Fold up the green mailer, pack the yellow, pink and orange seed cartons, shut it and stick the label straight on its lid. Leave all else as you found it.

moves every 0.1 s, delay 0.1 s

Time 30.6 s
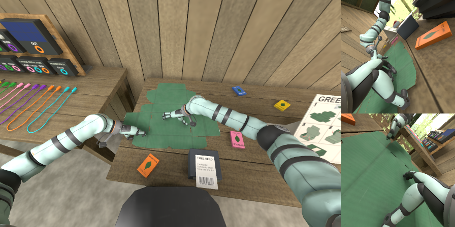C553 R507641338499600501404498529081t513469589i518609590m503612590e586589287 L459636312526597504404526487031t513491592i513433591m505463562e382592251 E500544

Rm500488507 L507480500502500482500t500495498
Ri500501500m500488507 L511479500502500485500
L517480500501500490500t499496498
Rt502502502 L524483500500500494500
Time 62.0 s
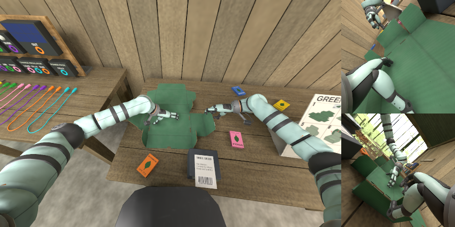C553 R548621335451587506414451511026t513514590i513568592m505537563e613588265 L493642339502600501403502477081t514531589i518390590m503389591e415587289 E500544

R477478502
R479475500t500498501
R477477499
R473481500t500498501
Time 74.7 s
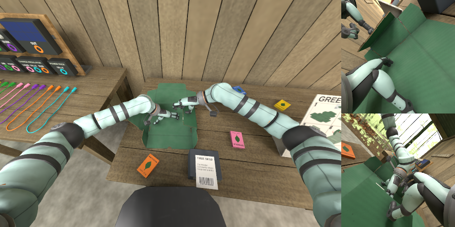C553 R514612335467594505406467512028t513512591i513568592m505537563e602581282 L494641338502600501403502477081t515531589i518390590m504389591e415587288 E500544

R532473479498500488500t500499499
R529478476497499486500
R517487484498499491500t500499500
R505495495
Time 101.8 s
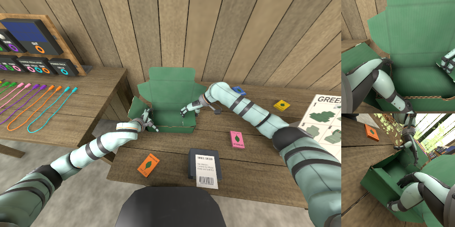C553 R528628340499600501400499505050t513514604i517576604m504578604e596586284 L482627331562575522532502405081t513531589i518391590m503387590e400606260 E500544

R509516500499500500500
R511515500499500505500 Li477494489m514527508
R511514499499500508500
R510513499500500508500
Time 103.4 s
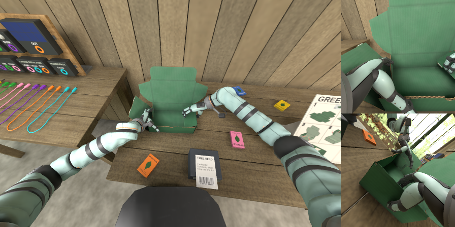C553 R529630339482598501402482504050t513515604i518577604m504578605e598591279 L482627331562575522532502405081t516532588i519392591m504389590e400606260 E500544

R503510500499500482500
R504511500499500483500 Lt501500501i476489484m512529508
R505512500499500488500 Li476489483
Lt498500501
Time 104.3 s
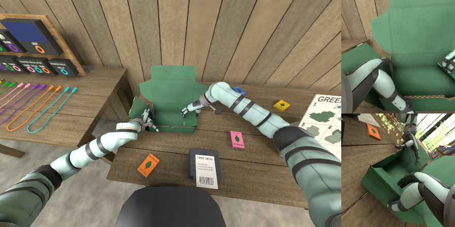C553 R529629339500600501400500504050t513514605i517576604m504577604e597585284 L482627331563575522531502405081t513532589i519391591m504388590e400606260 E500544

R508514499499500510500 Li476488481m511530508
R508513499500500513500 Li476488481m511531508
R507511499500500513500
R506509499500500507500 Lt499499500i476487480
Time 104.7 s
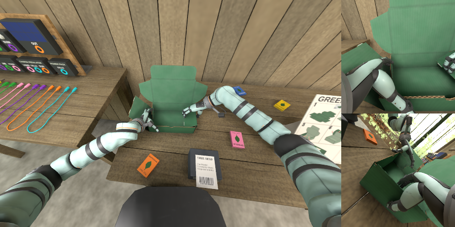C553 R529630339478598501403478504050t513515604i517577604m503578605e598592278 L482627331562575522532502405081t513532589i519392591m504388590e400606259 E500544

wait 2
Li476487479
Lt500500501m511532508
Li476486479
hold
Li476486478
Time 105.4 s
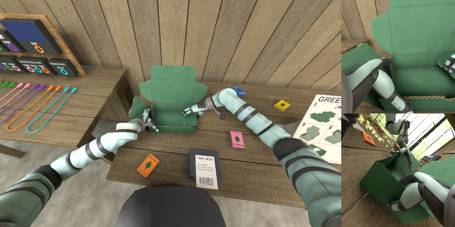C553 R529630339476597501403476504050t513515604i517577604m503578605e598592277 L482627331562575522532502405081t513531589i519392591m504388590e400606259 E500544

R504506500 Li476486478
R504506500500500497500 Li476486477
R503506499499500490500 Li476485477m510533508
R502506499499500483500
R502508499499500480500
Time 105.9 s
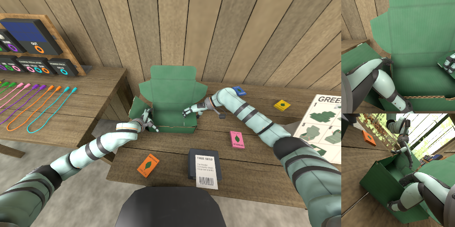C553 R529630339481598501402481504050t513515604i517577604m504578605e598591279 L482627331562575522532502405081t513531589i519391591m504388590e400606259 E500544

R503510500499500481500 Lt500500499i476485476
R505511500499500486500
hold
hold
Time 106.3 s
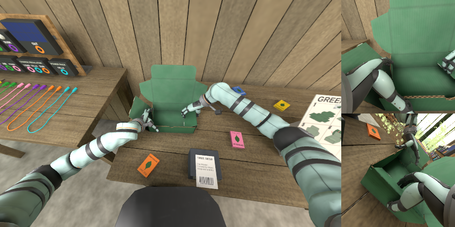C553 R529629339501600501400501504050t513514604i517576604m504577604e597585284 L482627331563575522531502405081t513531589i519391591m504388590e400606260 E500544

R508513499499500502500
R508513499499500508500 Li476485475
R508512500500500510500
R507511500500500510500 Li476484475
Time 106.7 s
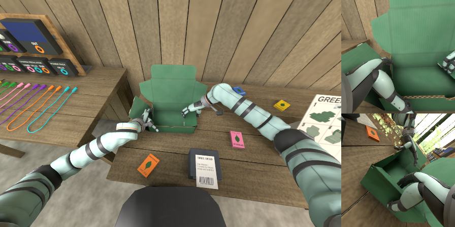C553 R529629339490599501401490504050t513514604i517576604m504577605e598589280 L482627331562575522531502405081t513531588i519391590m504388590e400606260 E500544

R507509499500501511500 Lt500500501
R506508499500500510500
R504506499500500506500
Li476485474
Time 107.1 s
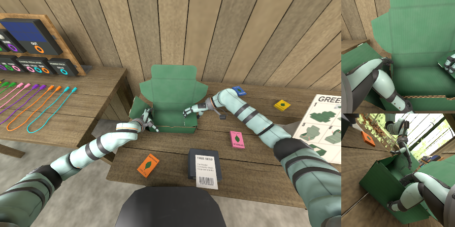C553 R529631339473596501404473504050t513514604i518576605m504577605e598593277 L482627331562575522532502405081t513531589i519390590m504388590e400606259 E500544

hold
R503504500
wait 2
Li476484475
Lt500500499i476485476
hold
R503504499500500498500
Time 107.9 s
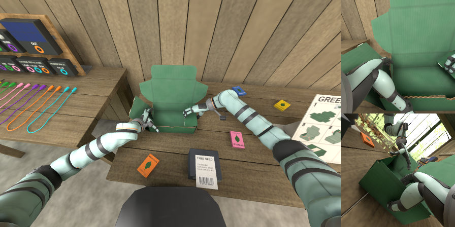C553 R529631339471596501404471504050t513514604i518576605m504577605e598594276 L482627331562575522532502405081t513531589i519390590m504388590e400606259 E500544

R503504499500500492500 Li475485476
R502504500499500487500 Li475485477
R502505500499500485500
R502507499499500484500
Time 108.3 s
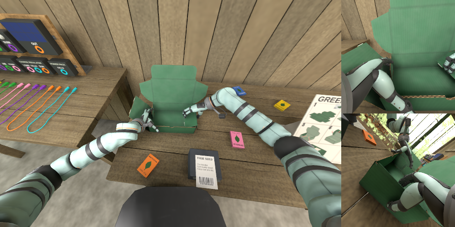C553 R529630339482598501402482504050t513514604i518576605m504577605e598591278 L482627331562575522531502405081t513531588i519389591m503388590e400606260 E500544

R502508500499500483500
R503509500499500483500 Li475487475
R505510500499500488500 Li475488475
Li475488475
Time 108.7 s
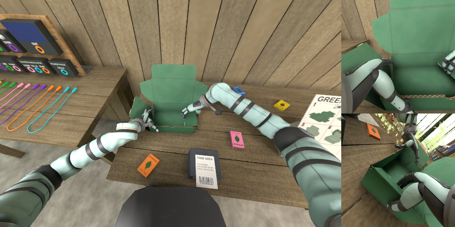C553 R529629340501600501400501504049t513514605i517575604m504576604e597586284 L482627331563575522531502405081t513531588i520389591m504388590e400606260 E500544

Li475488475
Li475490476
Li476491478
Li476493479
Li476494480
Li476496481
hold
Li476496481
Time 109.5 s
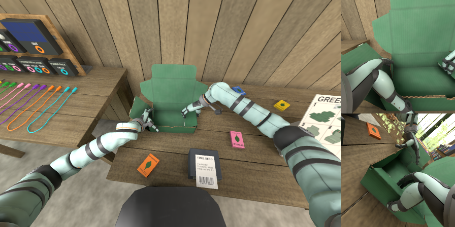C553 R529629339502600501400501504049t513514605i518575604m504576604e597585284 L482627331563575522531502405081t513531588i520392589m504390591e400606260 E500544

Lt500500501
R506512499 Li476495489
Li501503507m500488498
Lt499500500i505504510m494475495
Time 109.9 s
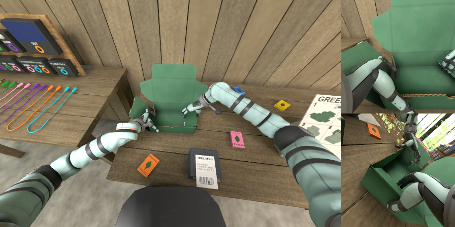C553 R529629339502600501400502504049t513513605i518575604m504575604e597585284 L482628331563575521531500405081t513531589i509383576m513420598e400606260 E500544

Li506505511m493474494
Li505507511m494474491
Li503507508m495477488
Lm496481489
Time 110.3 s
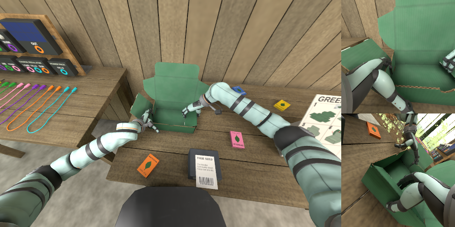C553 R529629339502600501400502505049t514512605i517573604m503573604e597585284 L482628330563574521532499405081t512531589i515387587m504396594e400606259 E500544

Li502503502m496484489
Lm499496497
L501495500m502506504
L500486501m503509506
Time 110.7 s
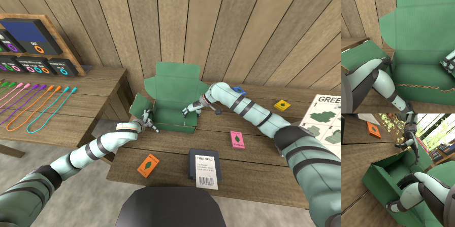C553 R529629339502600501400502505049t514512605i516573604m503573604e597585284 L482628331563574521532499405081t512531589i518390590m501381585e400606259 E500544

L498485503503502501500m502507505
L495492506508504502500
L493498508511505503500
L491502509513506504500
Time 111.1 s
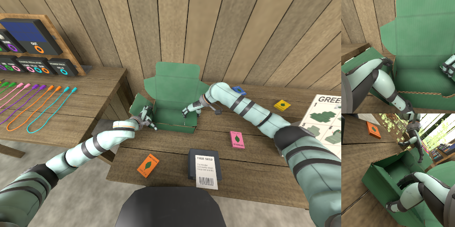C553 R529629339502600501400502505049t514512605i516573604m503573604e597585284 L480623333563574524528508404081t512531589i518390590m503389590e398604260 E500544

L493504511508505502500
L497505514499504500500
L502504512495506499500
L506501506497510500500e493480517
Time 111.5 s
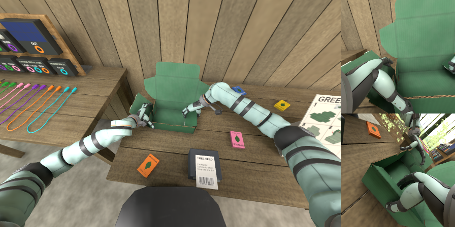C553 R529629339503600501400502505049t514511605i516573604m503572604e597585284 L478625338563574524520515403081t513532589i518390590m503389591e395601260 E500544

L507500503499513500500
L507500502499514500500
L506501501495511500500
L504505501489505500500t500499500
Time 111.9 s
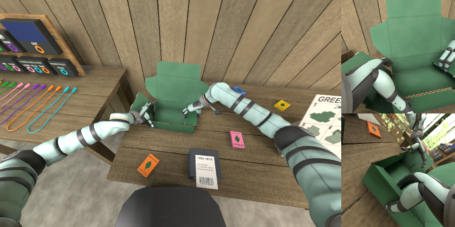C553 R529630339503600501400503505049t514511605i516573604m503572604e597585284 L480626338567574509501512401081t513532589i518390590m503389591e392592267 E500544

L502505501488501500500
hold
hold
Li497500501m501501501
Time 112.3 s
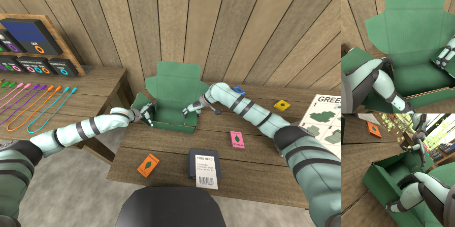C553 R529630339503600501400503505050t514510605i516573604m503572604e597585284 L480627338567574500499501400081t514531588i520390589m503388590e391586272 E500544

Li496500501
R504509499 L502501501500501500500m502502501
R503506499499499498500 L502500501502501500500i495501500
R503503500500500499500 L501500501503500500500t498499501i495501500
R503501500
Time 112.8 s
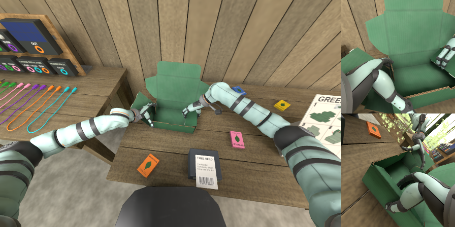C553 R529629339503600501400502505050t515510605i516573605m503572605e597585284 L480626338567574501499503400081t514532588i519390590m502389590e391586272 E500544

R502500500500500499500
Lt497499501i496501500m503502501
hold
L501500499t497499501
Lm504502502
R502500499500501502500t499503500i500497500m500499500
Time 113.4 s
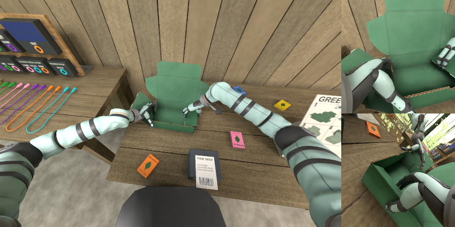C553 R529629339502600501400502506050t515510605i517573605m504572605e597584283 L480626338567574502499504400081t513531589i518390590m502389590e391587270 E500544

R503498498500503506500t500501500i500500501m500500501 Lt497500500
R503496498500504509500t500499500i500501500m500501500 Li497500499m504502501
R503495498501504511500t501500500i500499500m500499500 Lm504502501
R502493498501504511500t501500500 Lm505503501
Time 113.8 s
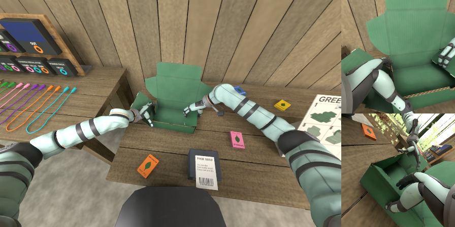C553 R530628339492600501401492511051t515510605i517573605m504573606e599586280 L480626338567574502499504400081t512531589i518390589m503389591e390587270 E500544

R502493498501504511500t500501500i500499500 Li496500500
R503493498501503511500
R503492498502503511500t498499500i501498501m500499500 Lt499500500
R502493498502503509500t498506499i501495500m500498499
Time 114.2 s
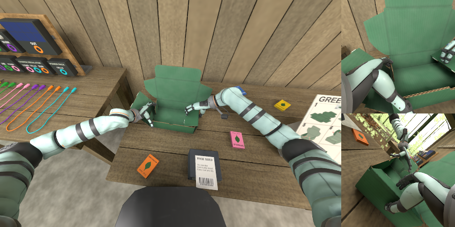C553 R531625338473596505405473516052t515508605i517573605m504573605e603591273 L480626338567574502499504400081t511531589i518390589m503389590e390586270 E500544

Rt499514499i500491500m500495500 Lt500500499
Rt500513499i500493500m500496500
Rt501507500i500496500
Rt501506499i500495499m500497499
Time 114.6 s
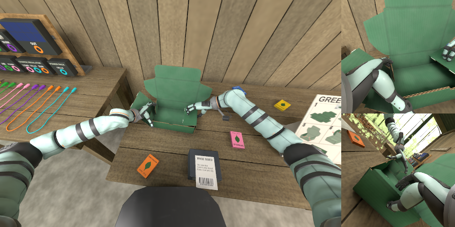C553 R531624338470595506406469517041t513514605i518567606m504569605e603592272 L480626338567574502499504400081t512531588i518390589m503389590e390586270 E500544

Rm500497499 Lt499500500m504504502
Rt501506499
R499499498i500496500m500498500 Li495501501
R498498498t501504500i500498501
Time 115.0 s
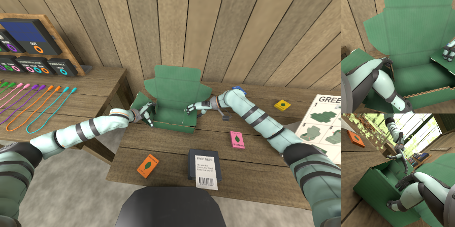C553 R531624338470595506406469517037t514515604i518565605m504566604e603592272 L480626338567574502499504400081t513531588i518390590m503389590e390586270 E500544

Rt501503500i500499500 Lt500499501
Rt501502500m500500501
Rt500502500i500500499m500501501 Lm504504502
Rt500501500
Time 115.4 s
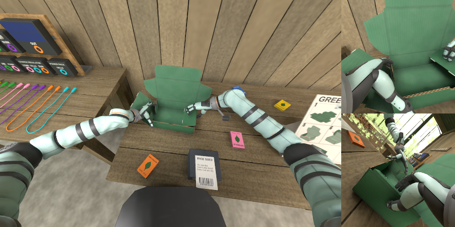C553 R530624338470595506406469517038t514514605i518565605m504565605e603592272 L480626338567574502499504400081t513531589i518390590m504389591e390586270 E500544

Ri500501500
Li495500499
hold
R499501499499500497500t501508499i500496500m500498500
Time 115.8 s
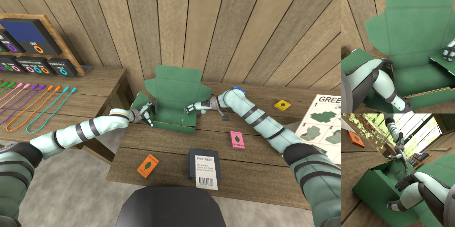C553 R530624338470595506406469517040t514513605i518566605m504566605e603592272 L480626338567574502499505400081t513531589i518390590m503389591e390587270 E500544

R499504499498501492500 Li494500499
R498506499498502488500t501508499i500496500
R497506499498502487500i500497500m500498499 Lt498500500
R497506499498501489500t501507499i500497500
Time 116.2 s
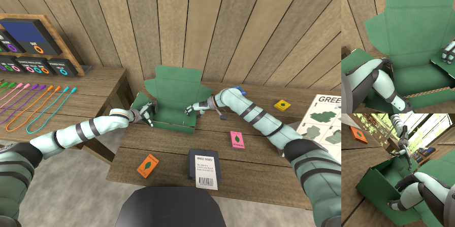C553 R530626338482598504404482520034t514516604i518562605m504564605e603590274 L480626338567574502499504400081t513531589i518390590m503389591e390587270 E500544

R498507500498500490500t501509499i500496500m500497500
R499508500498500491500t502510499m500498500
R500508499498500492500t501511498i500496499m500497500
R501506499499500494500t501513497i500495499m500497499 Lm504504503
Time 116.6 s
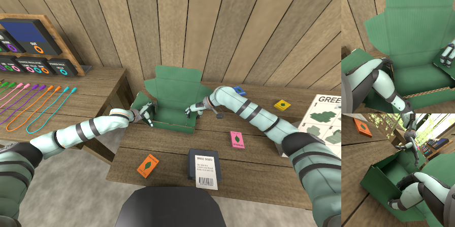C553 R531629338497600501402497520029t514519604i518559605m504561605e601586278 L480626338567574502499504400081t512531589i518390590m503389591e390587270 E500544

R501505499499500495500t501513497i500494499m500496499
R501505498499500496500t501513497
R502505498i500493499m500497500
R503505499t502514497i500492499m500497500 Lt500500501
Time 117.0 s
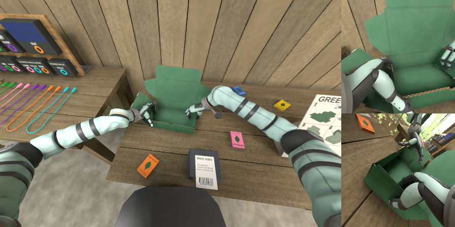C553 R532631338504600500402504520022t514523603i518557604m504558604e601585280 L480626338567574502499505400081t512531589i518390590m503389591e390587270 E500544

R503504499i500491498m500496499 Lt500500501
R503504498t502514496i499490497m500496499 Lt500500501i493500499
Rt501515496i499489497m500495499 Lt499500500m504504502
Lt499500499
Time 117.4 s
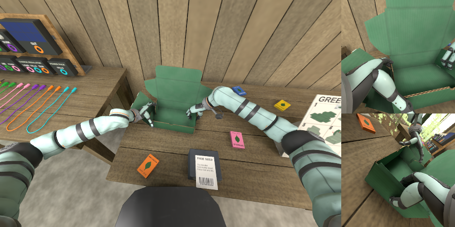C553 R533631337504600500402504520018t515526603i517556604m504557604e601585280 L480626338567574503498505400081t512531590i518390590m503389591e391587270 E500544

R501502499t502516495i500488497m500495499
Rt502517494i500487496m500494498 Lt499500499i493499498
Rt502518494i500486496m500493498 Lt500500499m504503501
Rt503519493i499485495m500493497
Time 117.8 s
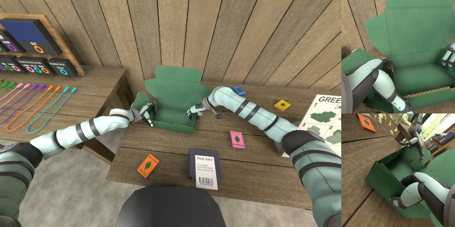C553 R533631337504600500402504520015t515527603i518555604m503555604e601585280 L480626338567574503499505400081t512531589i518390590m503389591e390587270 E500544

Rt503520492i499485495m500493497
Rt503521491i499484494m500493497 Li493499499
Rt503522491m500492497
Lt499500501
